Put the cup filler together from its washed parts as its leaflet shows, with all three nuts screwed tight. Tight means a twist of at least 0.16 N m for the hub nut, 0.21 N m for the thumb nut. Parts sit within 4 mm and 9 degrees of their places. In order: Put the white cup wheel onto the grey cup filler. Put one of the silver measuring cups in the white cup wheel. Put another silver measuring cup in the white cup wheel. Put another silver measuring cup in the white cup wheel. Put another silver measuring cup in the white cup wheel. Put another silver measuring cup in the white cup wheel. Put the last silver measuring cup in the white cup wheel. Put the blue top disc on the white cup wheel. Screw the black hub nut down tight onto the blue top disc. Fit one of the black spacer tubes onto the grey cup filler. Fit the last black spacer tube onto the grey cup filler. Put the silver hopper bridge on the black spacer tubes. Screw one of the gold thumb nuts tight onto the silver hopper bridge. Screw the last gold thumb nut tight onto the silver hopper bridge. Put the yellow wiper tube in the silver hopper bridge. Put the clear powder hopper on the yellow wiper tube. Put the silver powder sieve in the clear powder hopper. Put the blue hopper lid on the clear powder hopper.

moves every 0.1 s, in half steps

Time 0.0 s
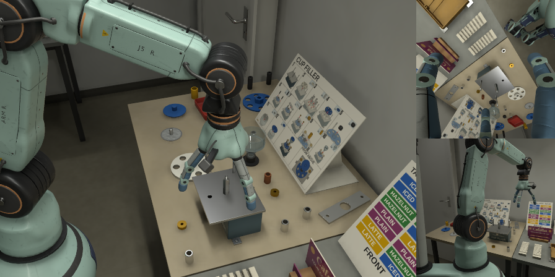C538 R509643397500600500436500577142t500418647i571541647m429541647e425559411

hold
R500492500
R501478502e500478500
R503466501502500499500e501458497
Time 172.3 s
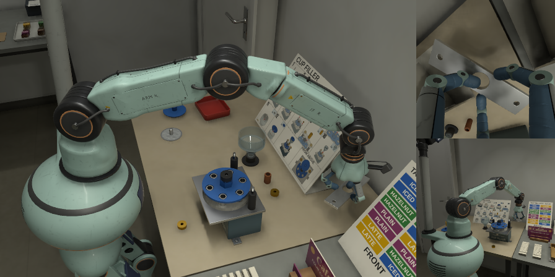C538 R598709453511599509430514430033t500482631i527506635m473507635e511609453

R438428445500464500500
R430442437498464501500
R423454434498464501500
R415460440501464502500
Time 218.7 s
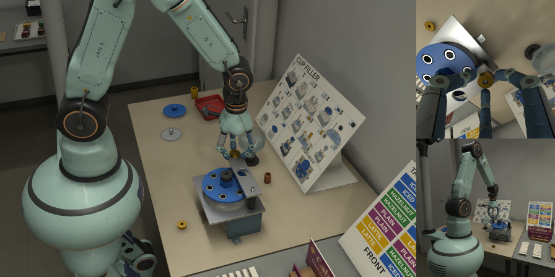C538 R519685470500600500574500567036t500474646i522513646m477513647e462556465

R500500500500390500500
R500500500499388498500
R500500500499390498500
R500500500498390501500
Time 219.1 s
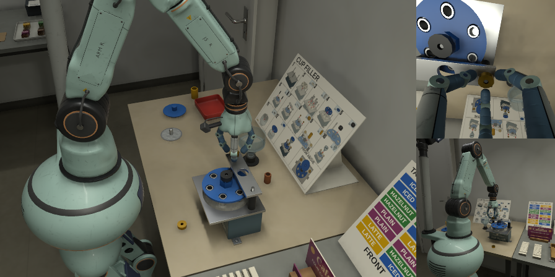C538 R519685470501600500500500600036t500474646i522513646m477513647e462556465

R500500500498390501500
R500500500500388500500t500504500i497498500m505498500
R500500500500388500500
R500500500500414500500t500504500i497498500m505498500
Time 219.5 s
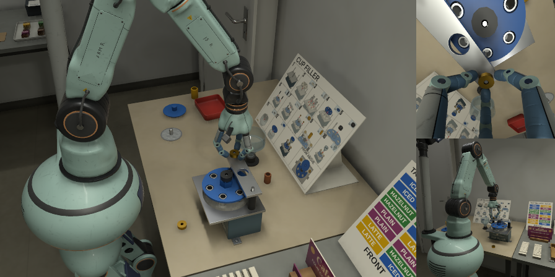C538 R519685470500600500433500574032t500476646i521512646m479512647e462556465

R500500500500458500500t500504500i496498500m505497500
Rt500504500
Ri496498500m500499499
Rt500504498i494496497m508495496
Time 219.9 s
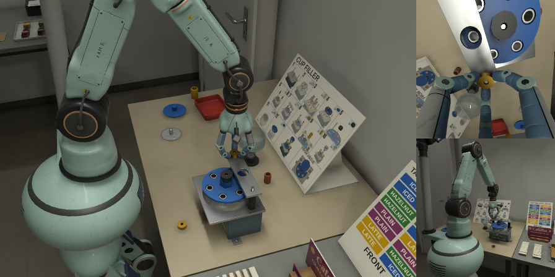C538 R519685470500600500415500552025t500481647i518510647m482510647e462556465

R500500500500524500500t500514493i482490490m520488488
R500500500500564500500t500516492i480489488m522487487
R500500500500590500500t500514493i481490489m520488488
R500498500500598500500t500515493i480490489m520488488
